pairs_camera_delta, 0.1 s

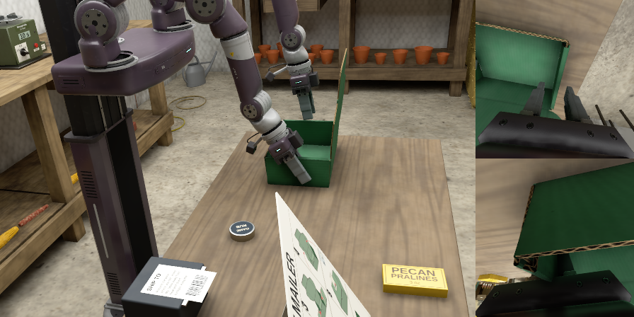R 173 45 1241, 58 79 21, 27 -42 87, 15. L 209 -135 1418, 25 90 35, 27 -42 87, 40. Base. Camera 640, -8 -89 -45

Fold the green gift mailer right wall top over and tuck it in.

R: position x=+1 y=+17 z=+5 rotation rx=-2.0 ry=+0.5 rz=-1.6 grip=-8 | L: position x=+1 y=-10 z=-1 rotation rx=+3.6 ry=-2.6 rz=+3.4 | base forward=+0 left=+0 turn_left=+0.0
